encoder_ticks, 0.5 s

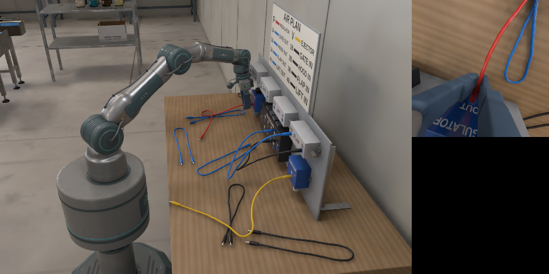R joints -40 53 54 -11 70 37, 620 438 871, 15 -10 -98, -9 99 -11, 6. Torso joints 49. Base. Camera 415 -1221 1663, 0 87 -50, 100 -1 -1
1594,2652,2661,1927,2844,2473,6,49,0,0,2048

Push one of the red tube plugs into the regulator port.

1602,2653,2654,1926,2836,2459,0,50,0,0,2049
